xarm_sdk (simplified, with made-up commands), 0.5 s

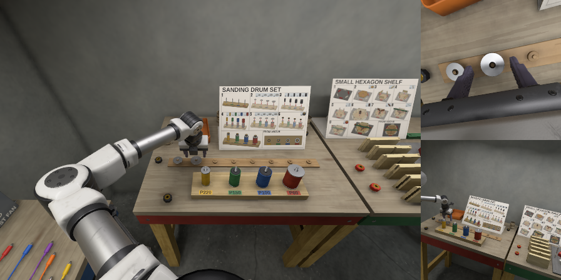R 816 64 58, 29 0 -96, 0 -100 0, 66. Base. Head 0 41. Camera 254 0 634, 75 0 -66, 0 -100 0
arm.set_servo_cartesian([816.4, 64.4, 57.6, 179.9, -17.1, 0.1])
arm.set_gripper_position(513)
base.move(0.0, 0.0, 0.0)
head.move(0.0, 41.2)

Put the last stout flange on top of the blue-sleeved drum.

arm.set_servo_cartesian([816.3, 64.0, 25.2, 179.9, -17.1, 0.1])
base.move(0.1, 0.0, 0.0)
head.move(-0.1, 41.3)
